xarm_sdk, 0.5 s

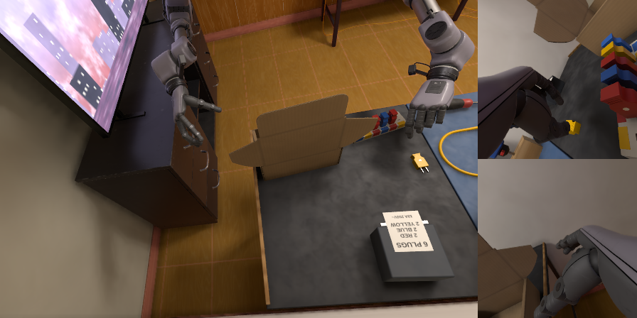R 407 -228 185, 40 75 -53, 89 -46 3, 96, tips 15 -12 123, 26 105 124, 5 106 125, -16 106 122, -40 102 103. L 469 338 74, 52 -7 -85, -56 72 -40, 17, tips 16 -24 124, 22 -68 125, 5 -44 74, -11 -40 66, -27 -38 59. Base. Camera 870 -55 700, -53 -15 -83, 5 98 -20
right.set_servo_cartesian([406.6, -228.2, 184.8, 177.0, -58.0, 65.1])
right.set_gripper_position(850)
right.move_thumb(15.0, -12.1, 123.1)
right.move_index(25.9, 105.4, 124.4)
right.move_middle(5.0, 106.4, 125.3)
right.move_ring(-16.1, 106.2, 121.7)
right.move_little(-39.7, 102.0, 103.2)
left.set_servo_cartesian([468.9, 337.5, 74.1, -154.6, 19.9, -132.8])
left.set_gripper_position(150)
left.move_thumb(15.5, -24.1, 123.9)
left.move_index(22.4, -68.5, 125.1)
left.move_middle(5.0, -43.5, 74.2)
left.move_ring(-11.3, -40.1, 65.8)
left.move_little(-27.1, -37.7, 59.2)
base.move(0.0, 0.0, 0.0)

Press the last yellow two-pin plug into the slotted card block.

right.set_servo_cartesian([406.4, -228.2, 184.7, 177.0, -58.0, 65.1])
right.move_thumb(15.0, -12.0, 123.1)
right.move_ring(-16.1, 106.2, 121.8)
left.set_servo_cartesian([494.5, 340.6, 55.1, -163.2, 46.0, -153.2])
left.set_gripper_position(154)
left.move_thumb(15.4, -24.4, 123.9)
left.move_index(22.3, -68.5, 125.1)
left.move_middle(5.0, -43.5, 74.3)
left.move_ring(-11.5, -40.1, 65.9)
left.move_little(-27.1, -37.8, 59.2)
base.move(-0.1, 0.1, 0.0)
